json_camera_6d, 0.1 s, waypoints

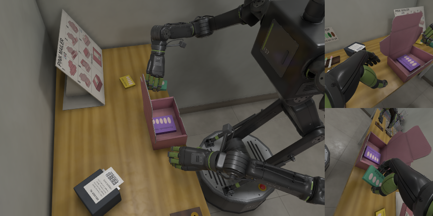R -24 -109 1148, -15 64 76, -1 76 -64, 50, tips 15 13 125, 21 79 125, 4 78 126, -13 76 122, -28 74 109. L 78 156 906, -17 10 98, 98 9 16, 64, tips 15 -7 125, 21 -86 125, 4 -87 125, -12 -87 122, -27 -89 109. Base. Camera 1680, 4 -64 -77
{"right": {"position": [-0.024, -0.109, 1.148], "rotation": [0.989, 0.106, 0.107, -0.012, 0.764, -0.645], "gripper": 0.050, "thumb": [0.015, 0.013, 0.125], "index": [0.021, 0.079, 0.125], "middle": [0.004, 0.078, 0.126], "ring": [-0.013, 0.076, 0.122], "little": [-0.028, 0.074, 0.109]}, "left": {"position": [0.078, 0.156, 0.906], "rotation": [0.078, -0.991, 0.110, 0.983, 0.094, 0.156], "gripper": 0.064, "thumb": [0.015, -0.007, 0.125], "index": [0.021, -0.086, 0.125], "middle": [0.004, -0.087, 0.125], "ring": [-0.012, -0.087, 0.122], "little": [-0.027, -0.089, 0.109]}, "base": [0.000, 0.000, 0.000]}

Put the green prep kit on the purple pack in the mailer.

{"right": {"position": [-0.014, -0.069, 1.117], "rotation": [0.986, 0.050, 0.158, 0.064, 0.764, -0.642], "gripper": 0.035, "thumb": [0.014, 0.028, 0.123], "index": [0.021, 0.075, 0.125], "middle": [0.004, 0.070, 0.124], "ring": [-0.013, 0.073, 0.121], "little": [-0.028, 0.075, 0.109]}, "left": {"position": [0.077, 0.156, 0.906], "rotation": [0.080, -0.990, 0.112, 0.983, 0.097, 0.156], "gripper": 0.064, "thumb": [0.015, -0.006, 0.125], "index": [0.021, -0.086, 0.125], "middle": [0.004, -0.087, 0.125], "ring": [-0.012, -0.087, 0.122], "little": [-0.027, -0.089, 0.109]}, "base": [0.000, 0.000, 0.000]}
